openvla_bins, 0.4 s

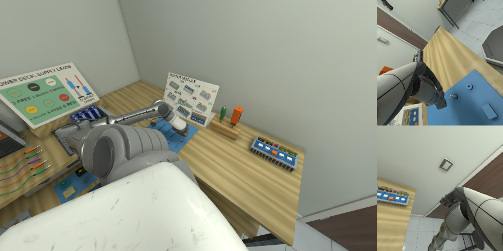R 474 105 254, 0 71 70, 89 -32 32, 104, tips 9 -10 133, 25 112 135, 7 113 135, -11 113 131. L -40 58 784, 14 51 85, -86 -36 36, 0, tips 18 -43 122, 19 -58 124, 7 -47 78, -11 -44 70. Base. Head 63 45. Camera 660, 0 -71 -70

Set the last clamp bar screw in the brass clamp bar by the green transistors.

128 128 128 128 128 128 255 128 128 128 128 128 128 128 128 128 128 128 128 121 135 130 128 134 134 15 127 135 128 128 121 129 127 128 130 128 128 129 128 128 128 128 128
